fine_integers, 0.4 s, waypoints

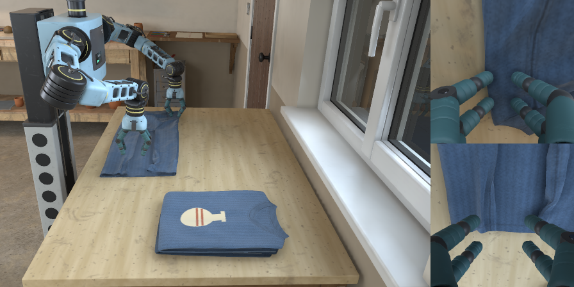R 266 -239 868, -9 0 -100, 99 9 -9, 51, tips 19 -34 131, 19 34 131, -19 34 131, -19 -34 131. L 383 319 803, 0 0 -100, -100 1 0, 20, tips 19 18 131, 19 -18 131, -19 -18 131, -19 19 131. Base. Camera 482 -1458 1450, 5 91 -41, 100 -4 3
26627,-23899,86825,-20714,-22739,955,5115,1886,-3354,13131,1857,3381,13104,-1857,3386,13108,-1857,-3377,13117,38301,31892,80305,22138,-22282,55,2040,1854,1819,13081,1857,-1841,13123,-1857,-1838,13128,-1857,1852,13113,0,0,0

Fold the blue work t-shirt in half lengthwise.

26621,-23929,86821,-20712,-22736,946,5158,1885,-3373,13133,1857,3411,13107,-1857,3421,13111,-1857,-3412,13120,38590,31687,82847,22644,-21835,15,2500,1854,2042,13083,1857,-2001,13120,-1857,-1998,13126,-1857,2074,13114,1,1,0
